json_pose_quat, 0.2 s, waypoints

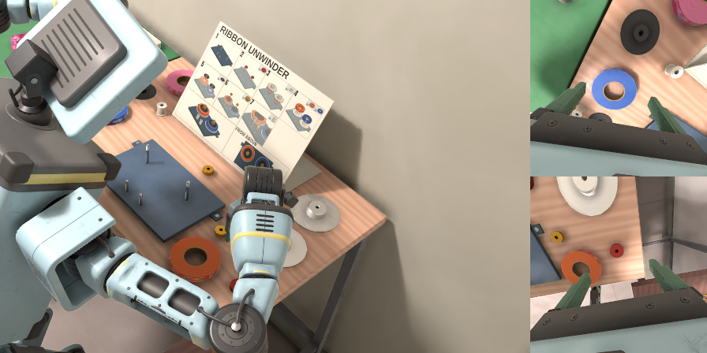R 376 -385 989, 0 0 -100, 0 -100 0, 103. L 538 320 960, 0 0 -100, 35 -94 0, 110. Base. Camera -330 -908 2054, 58 43 -69, 70 -70 15
{"right": {"position": [0.376, -0.385, 0.989], "rotation": [0.001, -1.000, 0.001, 0.001], "gripper": 0.103}, "left": {"position": [0.538, 0.320, 0.960], "rotation": [0.000, -0.984, -0.175, 0.001], "gripper": 0.110}, "base": [0.000, 0.000, 0.000]}

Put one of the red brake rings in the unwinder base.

{"right": {"position": [0.376, -0.384, 0.972], "gripper": 0.063}}
